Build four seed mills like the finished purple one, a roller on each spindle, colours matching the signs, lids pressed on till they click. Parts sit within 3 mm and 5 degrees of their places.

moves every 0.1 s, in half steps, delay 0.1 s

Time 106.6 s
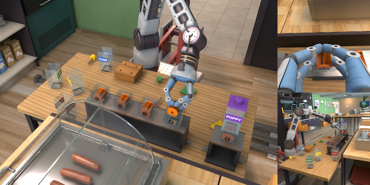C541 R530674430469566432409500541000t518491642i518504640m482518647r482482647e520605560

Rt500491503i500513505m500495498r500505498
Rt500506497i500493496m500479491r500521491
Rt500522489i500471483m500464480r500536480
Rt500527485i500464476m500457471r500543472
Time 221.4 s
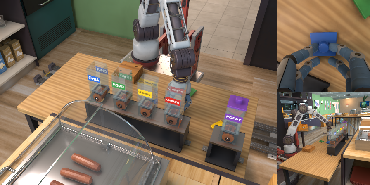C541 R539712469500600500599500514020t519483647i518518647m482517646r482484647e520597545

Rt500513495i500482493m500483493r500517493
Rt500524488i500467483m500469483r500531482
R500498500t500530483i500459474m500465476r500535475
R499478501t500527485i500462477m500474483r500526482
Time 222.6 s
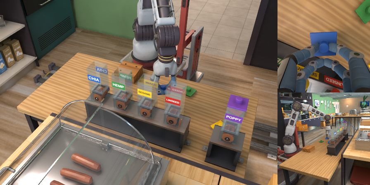C541 R521688473498600499600502506015t519485646i518516646m482505642r482495642e512589559

R422416517498518507500t500522489i500468483m500480488r500521488
R422416517498520507500t500521490m500480489r500520489
R421418519497520506500i500469484m500481489
R422418520497520506500r500519489
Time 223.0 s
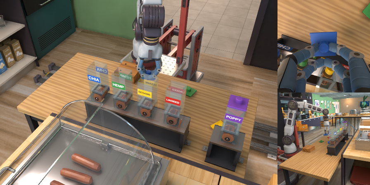C541 R505671476494600498600505493015t519485646i518516646m482506642r482495643e507586569

R422416520497520506500
R422418517497520506500
R421416516497518506500
R418422507497518506500t500520491i500470485m500482490
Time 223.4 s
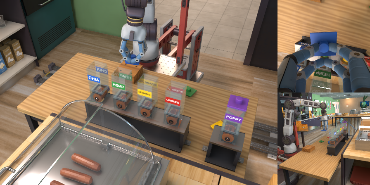C541 R489654480491600496597508479015t519485646i518516646m482506642r482495643e504584576

R414426495496520507500
R414442469496520507500
R414456446496518504500
R420476424497514503500r500518490
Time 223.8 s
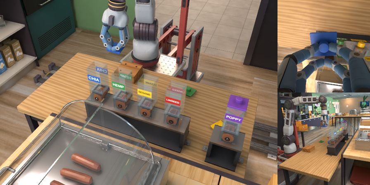C541 R472641477487599495593511466016t519485646i518516646m482506642r482495643e501584575

R429488416497512503500
R445500420499508504500t500520491i500471486m500483491r500517490
R458502437
R477512461
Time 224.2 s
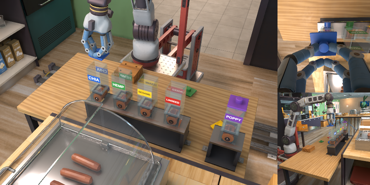C541 R458638461485599495590512459016t519485646i518516646m482506642r482495643e494591557

R489520483t500519491r500517491
R499516496
hold
hold
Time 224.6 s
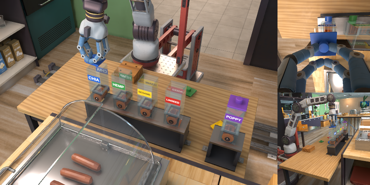C541 R456641458484599494590512459016t519485646i518516646m482506643r482495643e492594551

hold
R500510503496502501500
R500518503
R501520504496502501500
R503516500
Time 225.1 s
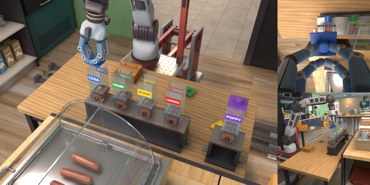C541 R456643458484598493590512458016t519485646i518516646m482506643r482495643e493593553

R506506503
R508504503
R508502503501500496500
R507502502503500494500
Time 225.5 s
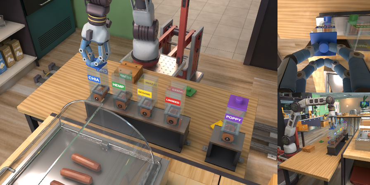C541 R457645459483598492590512458016t519485646i518516646m482506643r482495643e493592555

R500506500504500487500
R496506499506500483500
R492510497507500479500
R492508497507498482500
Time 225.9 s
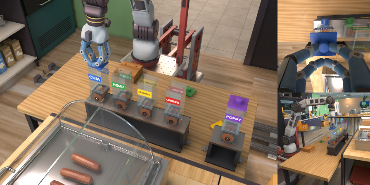C541 R457646459491599495590506458016t519485646i518516646m482506643r482495643e491594552

R492506497504500487500
R492506497
hold
hold
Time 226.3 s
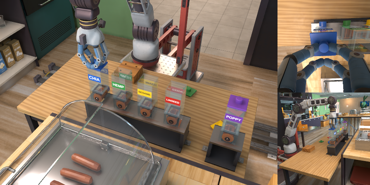C541 R456647458500600498591499458016t519485646i518516646m482506643r482495643e488596548

hold
R499508499
R499516499
R500522500
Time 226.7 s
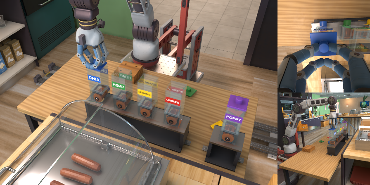C541 R456648458500600498591499458016t519485646i518516646m482506643r482495643e488596548

R500528500
R500534500t500521491m500482490r500518490
R500538497t500522490i500468484m500480489r500520488
R500538497t500524488i500466482m500478486r500523486
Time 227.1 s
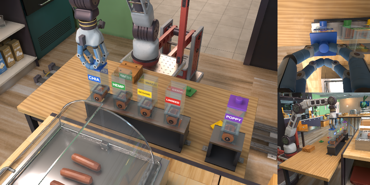C541 R456648458500600498591499458016t519486645i518517645m482506642r482495643e488596548

Rt500524488i500465481m500477485r500524485
Rt500525487i500463480m500475484r500525484
Rt500526487i500462479m500474483r500526483
Rt500527486i500460478m500472482r500528481
Rt500528485i500459477m500471481r500529480
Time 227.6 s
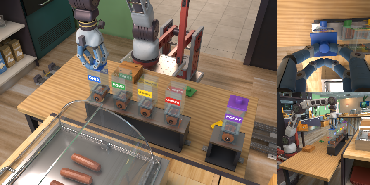C541 R456648458500600499591499458015t518486645i518517645m482505642r482496642e487597548

Ri500459476
hold
R501526499
R501506499
R500496500t500515494i500477491m500484492r500516491
R500494500t500500499i500499500m500499500r500501500
Rt500500499i500501500m500501500r500499500
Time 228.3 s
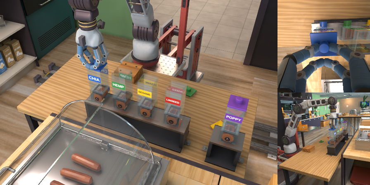C541 R456648458500600499591499458015t519486645i518517645m482505642r482496643e487597547

R499498499499500501500t500500499
Rt500500499i500500499m500500499r500500499
Ri500500499m500500499
Rt500496500i500504499m500504500r500496500
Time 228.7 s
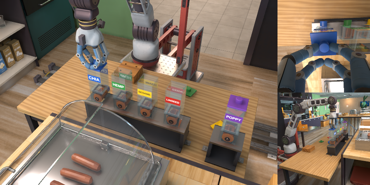C541 R456648458500600498591499458020t519484645i518519646m482508643r482493643e488597548

Rt500493501i500507500m500511502r500488502
Rt500493502i500506501m500513503r500486503
Rt500496502i500503502m500511503r500488503
Rt500500501i500500501
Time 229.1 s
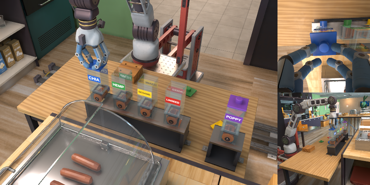C541 R456647458500600498591499458032t519477646i518525645m482516644r482484645e488596548

Rt500501500i500498500m500503501r500496501
Ri500498500m500502501
hold
hold
R500472500
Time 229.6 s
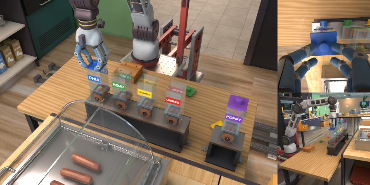C541 R456647458500600498591499458031t519477646i518524646m482523647r482477646e488596548

R503442500t500499500m500501500r500499500
R506422503
R513426504i500501500
R528454512
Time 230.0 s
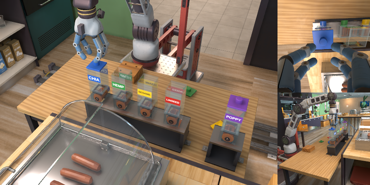C541 R456636458500600498591499458032t519476646i518524646m482524647r482476646e487597546

R549494519500502500500t500499500m500501500r500499500
R572532528501504499500
R586554531501506499500t500499500i500501500m500501500r500499500
R591564534501508499500t500499500m500501500r500499500
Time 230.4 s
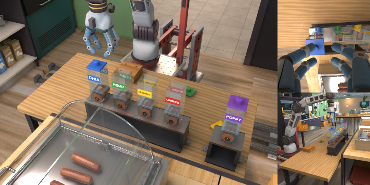C541 R467636462500600498590499456034t519475646i518524647m482525647r482475646e492594551

R591566537500508500500t500499500i500501500m500501500r500499500
R591566537500508500500i500501500r500499500
R593566535500508500500
R591566534501508499500
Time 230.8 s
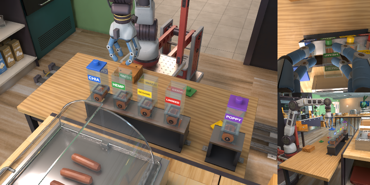C541 R486650470499600499587500451036t519474646i518526647m482525647r482474647e500588563

R593566535501508499500
R593564535501508499500
R593564535500508497500
R590566535500508497500
